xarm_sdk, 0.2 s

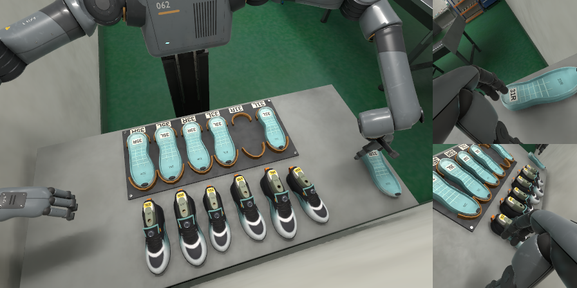R 514 -464 234, -1 -14 -99, 9 99 -14, 73, tips 17 2 123, 28 91 125, 6 91 125, -17 91 121. L 570 514 119, 10 1 -99, 18 -98 0, 79, tips 17 1 123, 28 -94 125, 6 -94 125, -17 -95 121. Base. Camera 755 -109 796, -47 15 -87, 29 96 1
right.set_servo_cartesian([513.7, -464.3, 233.6, -171.8, 0.1, 175.0])
right.set_gripper_position(645)
right.move_thumb(17.1, 1.7, 123.5)
right.move_index(27.6, 91.1, 124.8)
right.move_middle(5.6, 91.1, 124.7)
right.move_ring(-16.6, 91.2, 121.0)
left.set_servo_cartesian([570.3, 514.0, 118.9, 179.8, -5.9, 10.4])
left.set_gripper_position(702)
left.move_thumb(16.5, 1.5, 123.5)
left.move_index(27.9, -94.0, 124.6)
left.move_middle(5.6, -94.5, 124.6)
left.move_ring(-16.9, -95.1, 120.8)
base.move(0.0, 0.0, 0.0)

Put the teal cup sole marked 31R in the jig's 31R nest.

right.set_servo_cartesian([513.7, -464.7, 233.4, -171.8, 0.0, 175.0])
right.set_gripper_position(644)
right.move_thumb(17.0, 2.0, 123.5)
right.move_index(27.6, 91.5, 124.8)
right.move_middle(5.6, 90.4, 124.7)
right.move_ring(-16.9, 91.4, 121.1)
left.set_servo_cartesian([596.0, 558.2, 104.2, 179.7, -6.9, 2.0])
left.move_thumb(16.6, 1.5, 123.5)
left.move_index(27.8, -93.8, 124.6)
left.move_middle(5.6, -94.2, 124.7)
left.move_ring(-16.8, -94.5, 120.8)
